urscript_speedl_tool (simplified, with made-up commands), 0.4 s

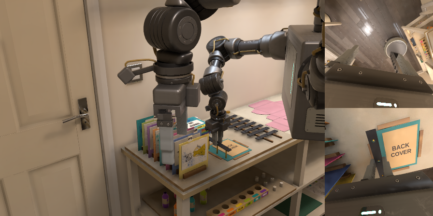R 221 661 1295, 2 99 12, 81 -9 57, 21. L 13 274 542, 0 100 0, 25 0 97, 110. Base. Camera 1521, -1 35 94, 100 4 0

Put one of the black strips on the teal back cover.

right: speedl(in_tool([-0.005, -0.007, 0.075, 0.14, -0.13, 0.00]), a=5)
right: rq_move(254)
left: speedl(in_tool([0.000, 0.000, 0.000, 0.00, 0.00, 0.00]), a=5)
left: rq_move(0)
set_base([0.000, 0.000, 0.000])
